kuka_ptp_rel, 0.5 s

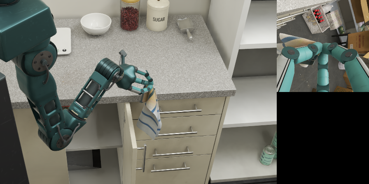R joints 11 0 133 20 -90 71, 508 -91 1061, 72 -45 -53, -24 -87 43, 0, tips 0 -8 152, 3 2 153, -8 5 152. Torso joints 766. Camera -457 -732 2040, 61 43 -66, 61 -79 4

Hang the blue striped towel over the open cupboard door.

GRIP(46.1)
